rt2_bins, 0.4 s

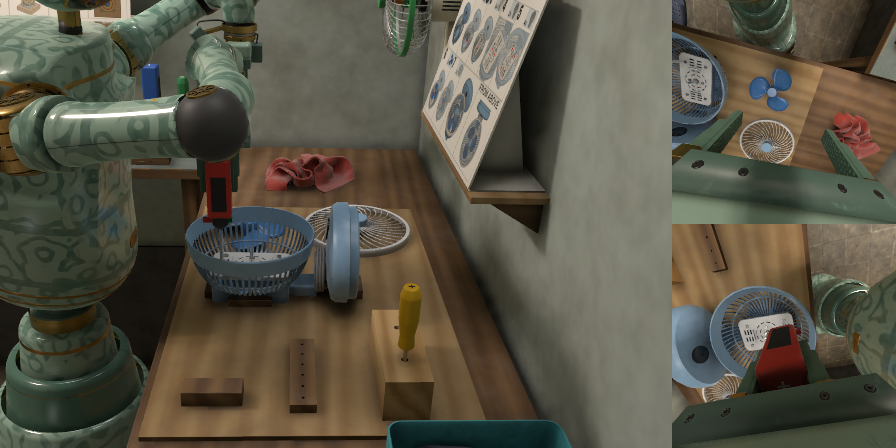R 330 -88 238, 1 -1 -100, -100 -3 0, 42. L 351 211 309, 0 0 -100, 0 100 0, 110. Base. Camera 449 -1219 700, 7 90 -43, 100 -6 4

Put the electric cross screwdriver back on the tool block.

0 127 128 135 128 128 149 182 128 128 128 128 128 128 0 128 128 128
